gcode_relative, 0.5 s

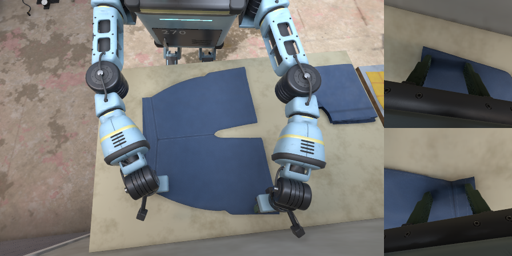R 682 -93 15, 0 0 -100, 12 -99 0, 60. L 741 300 18, 22 2 -98, 12 -99 1, 60. Base. Camera 719 37 739, -35 -1 -94, -3 100 0

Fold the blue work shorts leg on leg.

T2 G91 G1 X0.5 Y0.3 Z-3.9
